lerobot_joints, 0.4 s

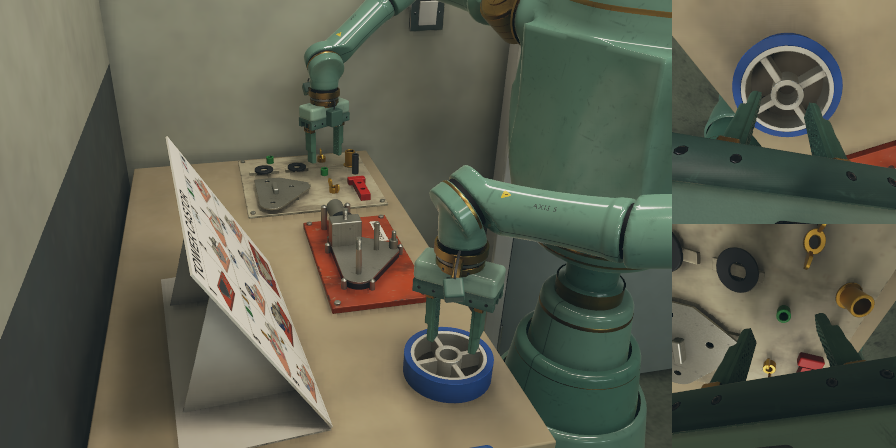R joints 45 98 -74 104 -109 65 67, 286 -552 54, 1 1 -100, -98 -21 -1, 66. L joints 75 32 -89 98 103 -100 -49, 448 133 56, 0 1 -100, 54 -84 -1, 49. Torso joints 391. Base. Camera 938 689 625, -42 -77 -47, -88 48 0
{"right_j1.pos": 45.1, "right_j2.pos": 98.3, "right_j3.pos": -73.9, "right_j4.pos": 104.0, "right_j5.pos": -109.0, "right_j6.pos": 65.4, "right_j7.pos": 67.3, "right_grip.pos": 60, "left_j1.pos": 74.7, "left_j2.pos": 32.2, "left_j3.pos": -89.3, "left_j4.pos": 98.2, "left_j5.pos": 102.6, "left_j6.pos": -100.0, "left_j7.pos": -49.4, "left_grip.pos": 44, "t1.pos": 390.8, "forward.pos": 0.0, "left.pos": 0.0, "turn_left.pos": 0.0}

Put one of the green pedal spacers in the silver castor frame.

{"right_j1.pos": 44.3, "right_j2.pos": 97.4, "right_j3.pos": -74.7, "right_j4.pos": 102.9, "right_j5.pos": -109.1, "right_j6.pos": 64.0, "right_j7.pos": 66.9, "right_grip.pos": 60, "left_j1.pos": 74.8, "left_j2.pos": 32.1, "left_j3.pos": -89.3, "left_j4.pos": 98.1, "left_j5.pos": 102.6, "left_j6.pos": -100.0, "left_j7.pos": -49.4, "left_grip.pos": 44, "t1.pos": 390.8, "forward.pos": 0.0, "left.pos": 0.0, "turn_left.pos": 0.0}
